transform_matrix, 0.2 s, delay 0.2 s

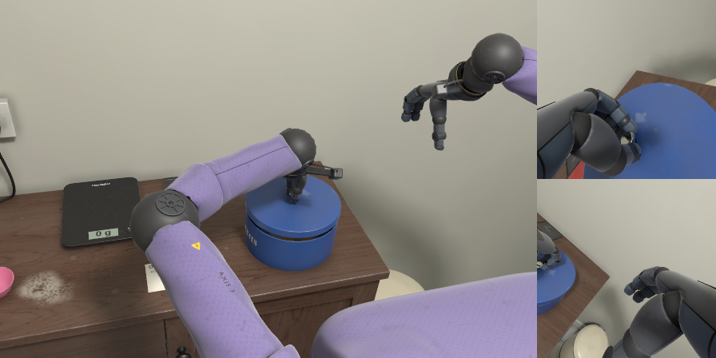R 563 -121 318, 0 0 -100, 100 0 0, 83, tips 17 -11 104, 26 92 107, 7 92 107. L 652 81 127, 1 0 -100, -95 30 -1, 11, tips 17 -29 104, 26 -55 106, 7 -55 106. Camera -135 405 784, 76 -26 -59, -27 -96 6
right matrix: 0.000 1.000 -0.002 0.563 1.000 0.000 0.000 -0.121 0.000 -0.002 -1.000 0.318; gripper: 0.083; thumb: 0.017 -0.011 0.104; index: 0.026 0.092 0.107; middle: 0.007 0.092 0.107
left matrix: -0.297 -0.955 0.009 0.652 -0.955 0.297 0.000 0.081 -0.003 -0.009 -1.000 0.127; gripper: 0.011; thumb: 0.017 -0.029 0.104; index: 0.026 -0.055 0.106; middle: 0.007 -0.055 0.106

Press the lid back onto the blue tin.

right matrix: 0.000 1.000 -0.001 0.563 1.000 0.000 0.000 -0.121 0.000 -0.001 -1.000 0.318
left matrix: -0.297 -0.955 0.009 0.651 -0.955 0.297 0.000 0.081 -0.003 -0.009 -1.000 0.110; gripper: 0.000; thumb: 0.019 -0.048 0.097; index: 0.026 -0.041 0.099; middle: 0.007 -0.048 0.103
